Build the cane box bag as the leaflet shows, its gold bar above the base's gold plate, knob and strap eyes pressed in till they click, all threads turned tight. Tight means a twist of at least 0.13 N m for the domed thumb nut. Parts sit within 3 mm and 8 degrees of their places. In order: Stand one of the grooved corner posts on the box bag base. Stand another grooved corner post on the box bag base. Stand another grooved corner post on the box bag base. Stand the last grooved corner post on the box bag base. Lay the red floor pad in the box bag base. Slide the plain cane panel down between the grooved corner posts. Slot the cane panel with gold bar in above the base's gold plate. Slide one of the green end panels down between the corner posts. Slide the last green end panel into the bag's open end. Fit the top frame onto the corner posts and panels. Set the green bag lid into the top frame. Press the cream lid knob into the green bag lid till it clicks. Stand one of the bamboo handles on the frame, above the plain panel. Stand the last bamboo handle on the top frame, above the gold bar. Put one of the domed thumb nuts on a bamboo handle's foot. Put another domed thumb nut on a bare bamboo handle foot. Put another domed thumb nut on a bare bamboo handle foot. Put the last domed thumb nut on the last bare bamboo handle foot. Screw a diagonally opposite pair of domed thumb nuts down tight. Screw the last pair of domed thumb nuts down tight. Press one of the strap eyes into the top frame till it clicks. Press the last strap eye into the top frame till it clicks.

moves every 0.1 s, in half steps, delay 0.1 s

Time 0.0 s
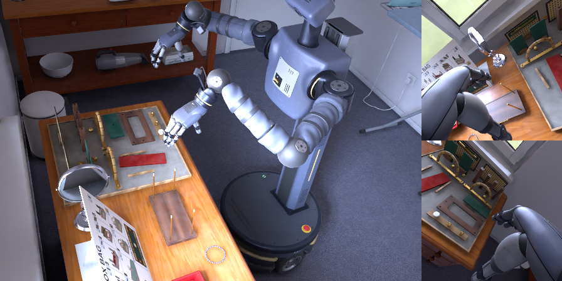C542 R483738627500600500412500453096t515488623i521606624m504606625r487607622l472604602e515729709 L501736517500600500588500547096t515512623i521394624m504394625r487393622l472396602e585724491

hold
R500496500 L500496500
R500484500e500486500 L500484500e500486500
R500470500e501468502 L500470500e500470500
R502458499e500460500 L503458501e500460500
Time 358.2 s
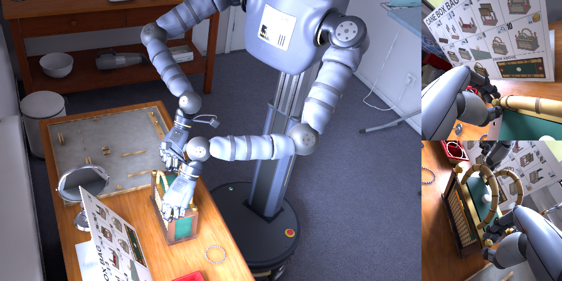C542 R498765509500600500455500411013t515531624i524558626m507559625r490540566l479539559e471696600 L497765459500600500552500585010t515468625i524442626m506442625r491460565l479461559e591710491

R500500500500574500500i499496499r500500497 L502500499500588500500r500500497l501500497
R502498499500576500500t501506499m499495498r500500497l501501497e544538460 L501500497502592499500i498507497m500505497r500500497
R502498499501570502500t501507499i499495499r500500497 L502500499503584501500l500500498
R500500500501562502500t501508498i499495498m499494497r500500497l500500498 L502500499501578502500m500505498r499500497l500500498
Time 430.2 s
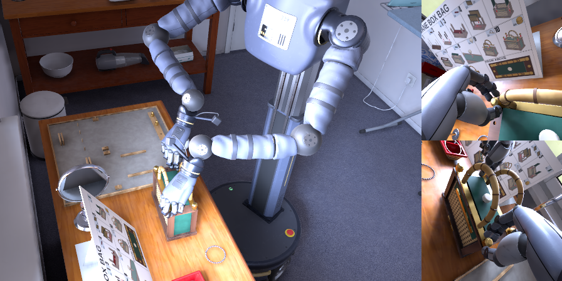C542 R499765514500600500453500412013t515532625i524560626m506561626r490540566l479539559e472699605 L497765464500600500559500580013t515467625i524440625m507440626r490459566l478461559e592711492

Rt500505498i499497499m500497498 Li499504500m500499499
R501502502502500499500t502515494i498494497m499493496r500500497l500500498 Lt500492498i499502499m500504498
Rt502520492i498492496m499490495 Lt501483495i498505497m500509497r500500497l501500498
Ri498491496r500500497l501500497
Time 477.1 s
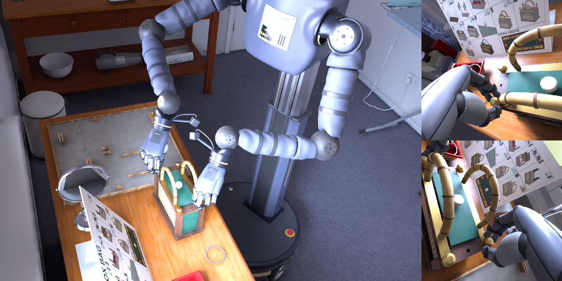C542 R483765506500600500464500407012t515532625i524560626m506559626r490541566l479539560e469694604 L520765473500600500546500589012t515468625i524441626m506440626r490460566l479461559e612723502

R501500502500506500500t500506498i499498499m500497498r500500499l500501499 L500500500500508500500t500494498i499503498m500503498r500500498l500500499
R501500502500524500500t501510497i499496498m500495497r500500497l501500497 L500500500500544500500t500493498i499504498r500500497l501500497
R502500499500544500500t501511497i499494498m499494497l501500497 L502498499500580500500t500494499i499504499r500500497
R502500499500566500500r500500497l501501497e529532472 L504498498501592502500t501493498r500500497l501500497e553452432
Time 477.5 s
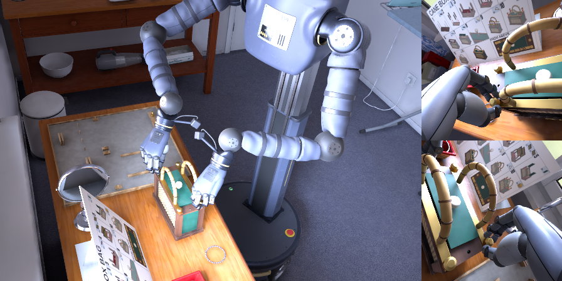C542 R483765506500600500448500414010t515534624i524560626m506559625r490540563l479539557e471697602 L519765473501600500571500570011t516467624i524442625m507440625r490460563l479461557e618720496

R502500499501584502500t501509497r500500497l501501497 L502498499501592502500t500492497i499504498m500503499r500500497
R500500500501596502500 L502500499503590501500t500492497i499505498m500504499r500500497l500500498
R500500500500600500500r500500497l500500498e560536433 L501500497503588501500t499491497i499506498r500500497l500500498
R500500500501600502500 L499498498501586502500l500499498
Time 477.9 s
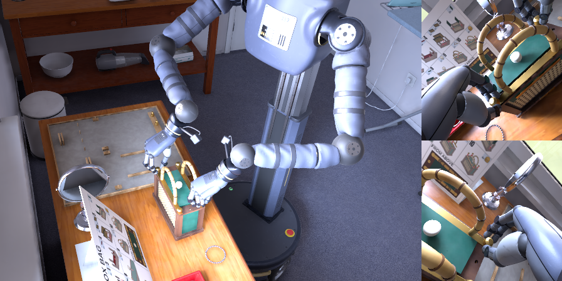C542 R483765506501600500406501467010t515534624i524559626m506559625r490540560l479540554e481705592 L520765473501600500599499510010t516466624i524442625m507441625r491460560l479461554e622708482

R500500500501596502500r500501497l500500498 L499498498501584502500r500499498l500499498
R502500499501568502500 L499498498501560502500
R503500501503528501500 L500498500501526502500e487486490
R501498502500506500500r499501499l500501499 Lr499499498l500499499
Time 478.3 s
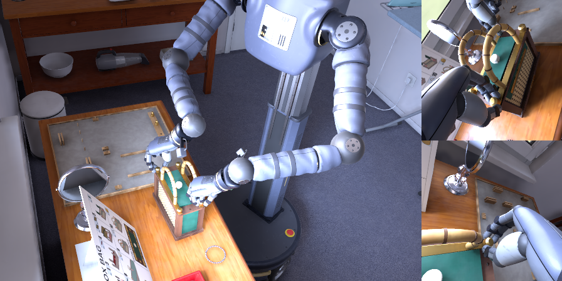C542 R483765506500600500401500515010t515534624i524559625m505558625r490541557l479540552e492708581 L520765473500600500595500468009t516466624i524442625m507441625r491459558l479460552e618702477

R501498502500500500500
hold
Rr500501499l500501499 L500498500t498491497r500498499l500499499
hold
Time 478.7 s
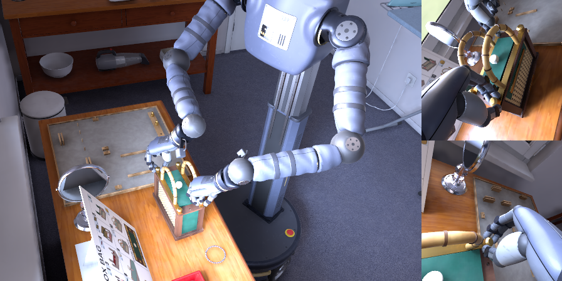C542 R483765506500600500401500515010t515534624i524559626m505558625r490542556l478541551e492708581 L520765473500600500595500468009t516466624i524442625m507441625r490458556l478459551e618702477

R500498500
hold
hold
Rt500506498i499496499m500497499 Lt499494499i499503499m500502499
R500498500500492500500t500501500i500499500m500499500 L500498500500494500500t500499500i500501500m500501500
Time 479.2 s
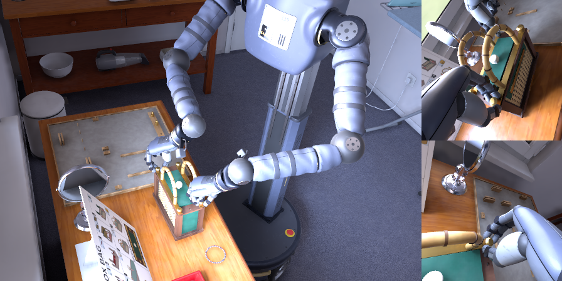C542 R483765506500600500401500515010t515534624i524559626m505558625r490543556l478542551e492708581 L520765473500600500595500468010t516466624i524442625m507441625r490457556l478458551e618702477

R498498501500456500500t500499500i500501500m500501500e461490532 L501498502499462498500t500501500i500499500m500499500e518530523
R498498501500416500500t500498500i500502500m500502500 L499500503499428498500t500502500i500498500m500497500e529568557
R499498503499398498500t500497500i500504500m500504500 L500500504500410500500t500503500i500497500m500497500e521576574
R500500504499394498500i500504500 L501500502500406500500
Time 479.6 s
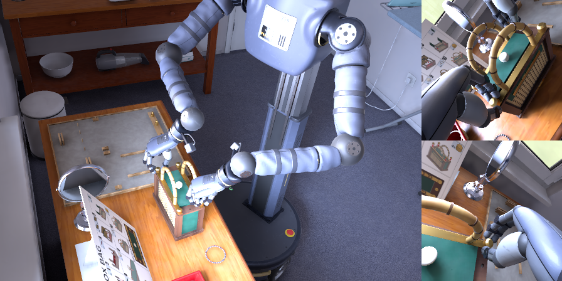C542 R483765506500600501407500464015t515531624i524562626m505561625r490543556l478542551e481705591 L520765473500600501599500512015t515469624i524439626m507438625r490457556l478458551e622713487

R499500503499398498500t500498500 L500500500498408501500t500500499
R501500502499406498500t500499500i500502500m500502500r500500503l500499503e450458552 L500502500497410499500i500498500
R500500500499424498500r500499504 L500502500499404498500
R500500500497444499500m501502500r500498507l501498506 L500500500499406498500t500501501i500497500m500499500r500502504l500502504
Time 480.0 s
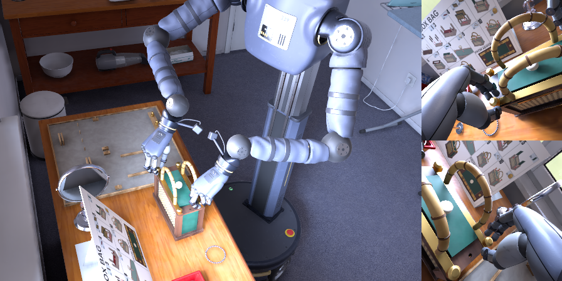C542 R483765506500600501450501413020t515529624i524565626m505564625r490542558l478541553e471696602 L520765473500600501568500573017t515469623i524438625m507437625r490457556l478458551e617724502

R500498500497470499500l500500503 L501500502499440498500r500501504l500501503
R498498501500490500500r500501503l500500503 L501500502497478499500t500502501r500502507l501502506
R500500500500498500500r500500502 Lm500499500l500500503
Rr500500502l501500502 Lr500500503l500500503
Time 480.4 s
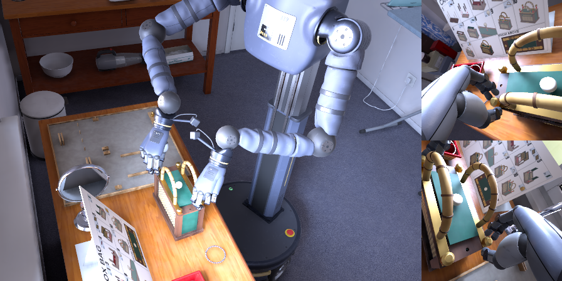C542 R482765507500600500463500407021t515529624i524565626m506565626r490541564l478540557e469694604 L520765473500600500546500589020t515471624i524435626m507436625r490460563l478460556e611726508

Lr500500502l500500502
R500500500r500499501 Lr500500502
Rr500499501l500499501
Lr500500501l501500501
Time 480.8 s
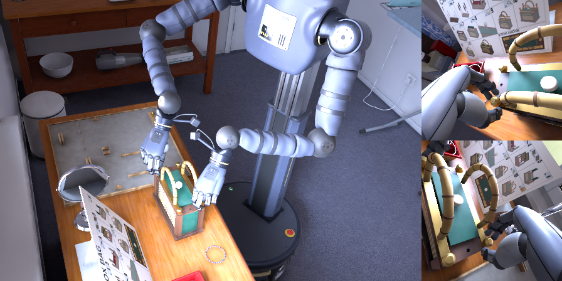C542 R483765506500600500463500407021t515529624i524565626m506565626r490540566l479540559e469695604 L520765473500600500547500588021t515471624i524435626m507435625r490460565l478460558e611726508

R500502500
Ll500501501
Ll500501501
hold
hold
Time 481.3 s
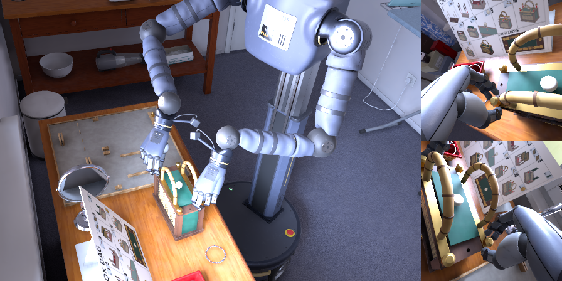C542 R483765506500600500463500407021t515529624i524565626m506565626r490540566l478539559e469695604 L520765473500600500547500588021t515471624i524435626m507435625r490460566l479461560e611726508

Rt500504500i500494500m500494500 Lt500495500i499506500m500505500
hold
Rt500504500i500493499m500494499 Lt500495500i500506500m500505500
Rt500504500i500497499 L500500500t500495500i500501500m500501500
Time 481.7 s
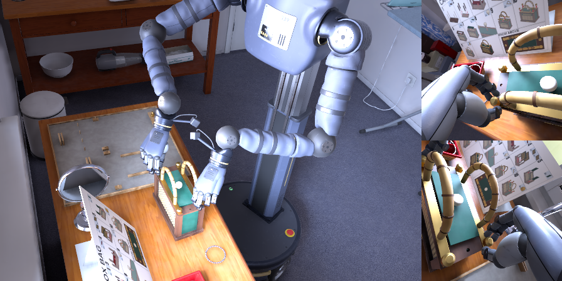C542 R483765506500600500463500407013t515532624i524561626m506560626r490540566l478539559e469695604 L520765473500600500547500588013t515467624i524439626m507439626r490460566l479461560e611726508

Rt500502499 Lt500499499i500502499m500502499
R501498502500504500500t500506498i499496499m500497499r500501498l501500499 L501500502500508500500t500495498i499504498m499503498r500500499l500500499
R503500501500522500500t501510497i498493498m499495498r500500497l501500497 L500500500500544500500t501491497i499507498m499506498r500500497l501500497
R502500499500544500500t501510497m499494498r500500497e517522484 L500500500502582499500t501489497m499506498
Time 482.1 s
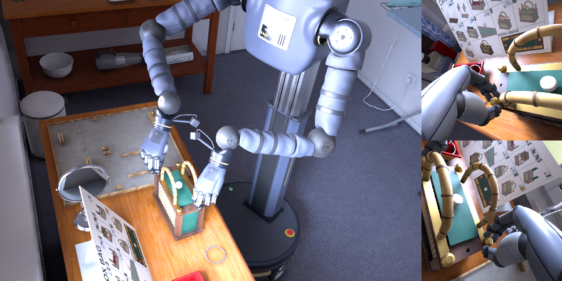C542 R482765506500600500460500408011t515533624i524560626m507559625r490540565l479539559e470696604 L519765473500600500552500585010t515466624i524441625m506440625r490460565l479461559e614725505

R502498499500568500500t501510497r500500497l501500497 L502498499501594502500m500505498r500500497l501499497
R502498499500584500500t502510497i499493498r500500497 L502498499501592502500r500500497l501500497
R500500500500596500500r500500497l500501498e553538440 L502500499501590502500r500500497l500500498
R499500498501604502500r500500497l500500498 L500500500503592501500r500500497l500500498
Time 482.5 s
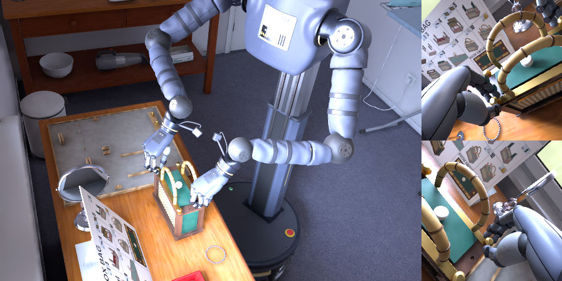C542 R483765506501600500418500442009t514534624i524558625m506558625r490540561l479539555e478704595 L520765473501600500594499533009t516465624i524441626m506441625r490460561l479461555e622716490

R499498498503606501500 L500498500503590501500
R500498500503598501500r500501497l500501498 L500498500501584502500r500499497l500499498
R501500502501564502500e542506451 L500498500501556502500
R501498502
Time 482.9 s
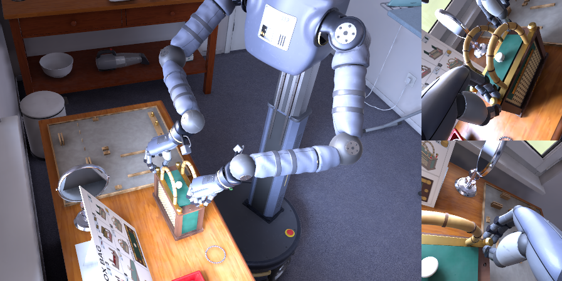C542 R483765506500600500401500511009t514534624i524558625m506558625r490541558l479540552e491708582 L520765473500600500596500471009t516465624i524442626m506441625r490459558l479460553e618707481

R501498502500504500500t503510497r500501499l500501499 Lt500490497r499499499l500499499
hold
Rt503507499i499496499m500498499r499501499
Rr499502499 Lr500499499l500499499
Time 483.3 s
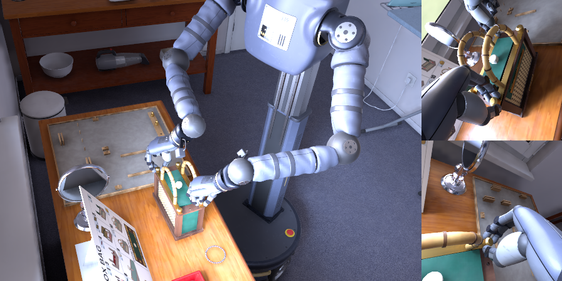C542 R483765506500600500401500516009t514534624i524558626m506558625r490542557l478542551e491708581 L520765473500600500594500467009t516465624i524442626m506441625r490458557l478459552e617707481

R500498500t503507498 L500498500
Ri498495498r500501500 L502498499
hold
R500498500
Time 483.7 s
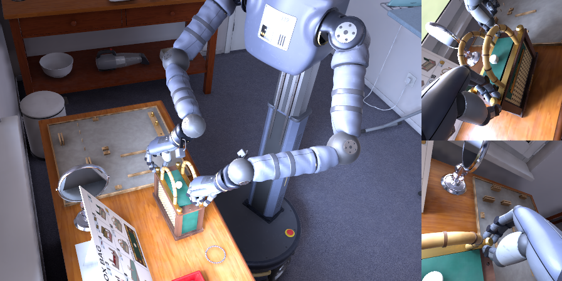C542 R483765506500600500401500516010t515534624i524558626m506558625r490543556l478542551e491708581 L520765473500600500594500467009t516465624i524442626m506441625r490458556l478458551e618707481

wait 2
Rt501504499i500497499m500498499 Lt500495498i499504499m500503499
R500498500500492500500t500501500i500499500m500499500 L500498500500494500500t500499500i500501500m500501500
R500498500500458500500t500499500i500501500m500501500 L503498501500464500500t500501500i500499500m500499500
R500498500500420500500t500497500i499503500m500503500 L503500501499430498500t500502500i500497500m500497500
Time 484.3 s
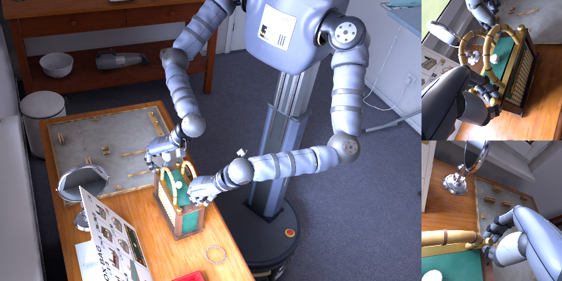C542 R483765506500600500400500503012t515533624i524560626m506559626r490543556l478542551e489708584 L520765473500600501598500478011t515466624i525441626m506440626r490458556l478458551e619708482

R499498503500400500500t500496500i499504500m500504500e430474571 L502500504499414498500t500504500i500496500m500496500e525538537
R499500503499396498500m500504500 L499500503498410501500i500496500
R500502504499398498500t500499500i500503500m500504500r500499502l500499501 L498500501498408501500m500498499
R501500502499406498500r500498503l501498503e449458554 L497500499500410500500
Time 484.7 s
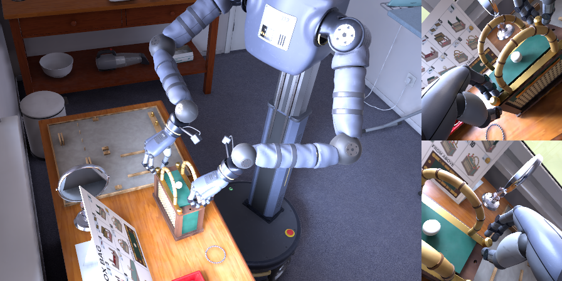C542 R483765506500600500425500433020t515529624i523564626m506564625r490543557l478541551e475702598 L520765473500600500590500543019t515470624i525436626m506436625r490458556l478458551e622717492

R500500500499422498500r500497504l501498505 L498500501500406500500t500501500i499498500r500500503l500501503
R500500500499442498500m501500500r500499506l501499505 L498502501499406498500i499499499r500501504
R500500500499466498500l500500503 L499502503499436498500r500502507l501502505
Rt500499500r500500504l500500502 Lm500500501l500501503
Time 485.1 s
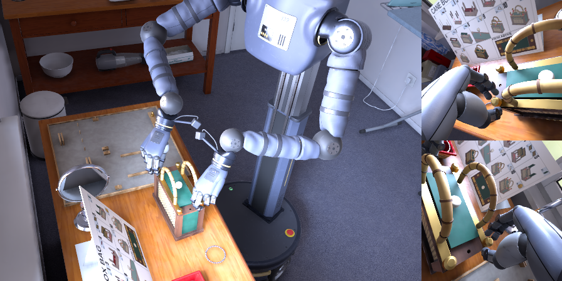C542 R483765506500600500462500408021t515529624i523565626m506565625r490541563l479539557e469695604 L520765473499600501549500587021t515471624i524435625m506435625r490459560l478460554e612726506

Rl500500502 L503500501499496498500r500500504l500500503
R502500499r500500502 Li500501500r500500502l500500502
L500500500r500500502
Ll501500501
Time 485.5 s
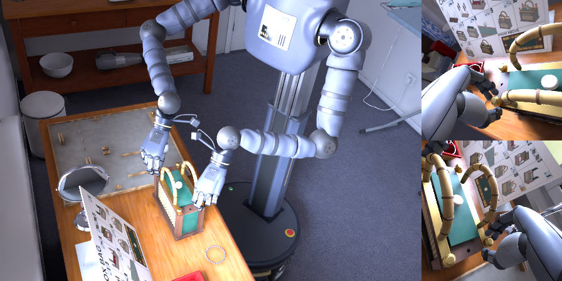C542 R483765506500600500462500407021t515528624i523565626m507565625r490540566l478539559e469695604 L520765473500600500547500588020t515471624i524435625m506435626r490460565l478460558e612726506

Lr500500501l501500501
R499502503
Ll500501501
R502500499
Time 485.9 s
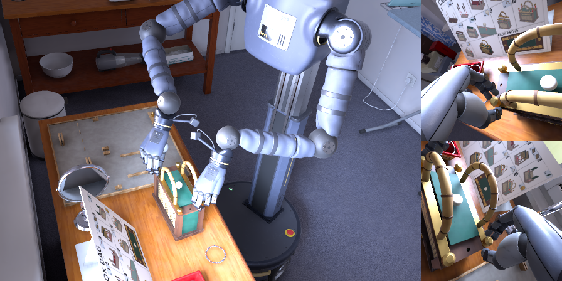C542 R483765507500600500462500407021t515528624i523565626m507565625r490540566l478539559e469695604 L520765473500600500548500588020t515471624i524436625m506435626r490460566l479460559e612726506

hold
hold
R500500500500498500500t500505500i500494500m500495500 L500500500500498500500t500495500i500504500m500506499
R500498500501496502500 L500500500500496500500
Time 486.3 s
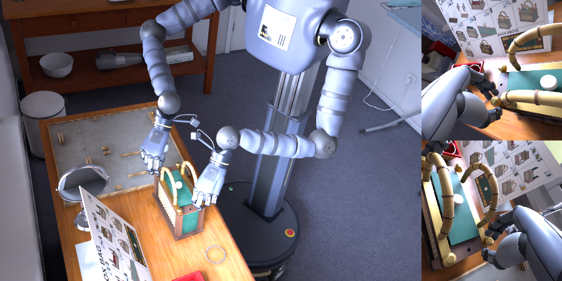C542 R483765506500600500463500407019t515529624i523563626m507563625r490540566l478539559e469695604 L520765473500600500547500588018t515470624i524436625m506436625r490460566l478461559e612726506

Rt500505500i500493500m500495500 Li500504500m500505500
R500500500500500500500t500504500i500499499m500494500 Lt500501500i500504500
Rt500504500m500499500 Lt500499500i500501500m501500500
R501502502500504500500t501503499i500494499m500498499 L501500502500508500500t500494499m500501499
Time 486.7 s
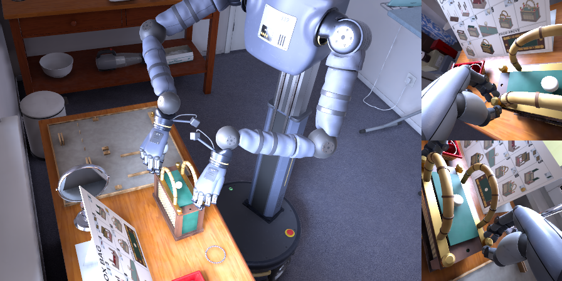C542 R482765506500600500463500407012t515533625i524561626m507559626r490540566l478539559e469695604 L520765473500600500546500589013t515468625i524440626m506440626r490460566l478461559e611726506

R501500502500522500500t501507497i499492498m499497497r500500498l501500498 L501500502500544500500t501490497i499502499m500503498r500500497l501499498
R501500502500544500500t501507497i499491498m499495497r500500497e517522488 L500500500500582500500t501488496i499505498m499506497
R503500501500568500500t501509498r500500497l501500497 L502500499501594502500t500491497m500505498r500500497l501499497
R502500499500586500500t502509498r500500497 L502500499501592502500t500491497i499506498m500505498r500500497
